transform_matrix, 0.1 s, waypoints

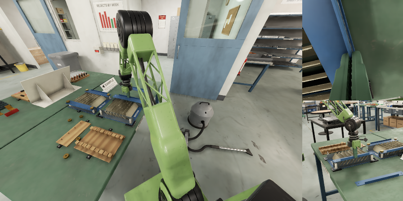R 839 -4 57, 0 0 -100, 71 -71 0, 2. Base. Camera 18 156 628, 72 -35 -60, -44 -90 0
matrix: 0.707 0.708 -0.001 0.839 0.708 -0.707 -0.004 -0.004 -0.004 0.002 -1.000 0.057; gripper: 0.002
base: 0.000 0.000 0.000

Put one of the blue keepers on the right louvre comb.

matrix: 0.712 0.702 0.000 0.839 0.702 -0.712 -0.003 -0.004 -0.002 0.002 -1.000 0.052; gripper: 0.000
